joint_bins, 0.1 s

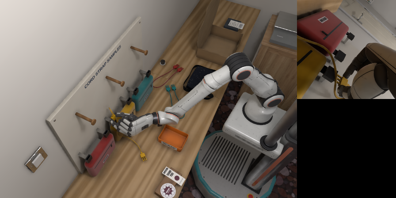R joints -47 37 106 19 -62 -76, 657 550 242, 99 14 2, -14 99 -2, 9, tips 22 46 176, 22 89 179, 10 64 89, -15 61 79, -31 59 72. Torso joints 541. Camera 114 1022 1368, 34 -48 -81, -82 -57 0

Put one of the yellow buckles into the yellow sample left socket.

128 130 127 128 127 129 0 128 132 126 128 125 126 128 128 128 128 128 128 128 128 128 128
